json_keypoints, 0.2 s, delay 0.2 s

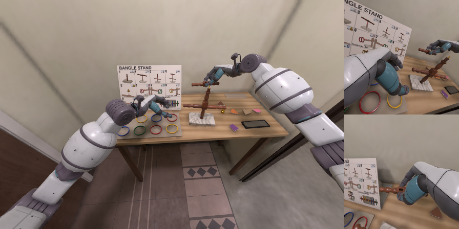R 904 -164 195, -6 63 -77, 100 9 0, 6, tips 21 40 153, 25 78 154, 9 56 79. L 692 60 141, 15 -81 -57, -98 -18 0, 67, tips 22 -14 153, 30 -102 155, 6 -102 155. Base. Camera 230 6 554, 72 5 -70, 7 -100 0
{"right": {"points": [910.7, -240.0, 287.1, 890.4, -165.0, 194.7, 916.6, -162.6, 194.6], "thumb": [21.1, 39.9, 152.5], "index": [25.0, 77.8, 154.5], "middle": [8.8, 55.6, 78.7]}, "left": {"points": [673.7, 157.2, 209.4, 648.8, 52.2, 141.1, 734.7, 68.1, 141.2], "thumb": [21.5, -14.3, 153.3], "index": [29.8, -101.8, 154.8], "middle": [5.9, -102.3, 154.5]}, "base": [0.0, 0.0, 0.000]}

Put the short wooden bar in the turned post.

{"right": {"points": [840.3, -247.7, 362.8, 826.6, -171.3, 270.7, 846.6, -170.6, 270.5], "thumb": [26.0, 62.0, 145.5], "index": [27.7, 55.5, 146.7], "middle": [8.8, 55.6, 78.6]}, "left": {"points": [673.5, 156.9, 209.8, 648.6, 52.0, 141.3, 734.6, 67.9, 141.5], "thumb": [21.7, -14.1, 153.4], "index": [29.7, -102.0, 154.8], "middle": [5.9, -102.4, 154.5]}}
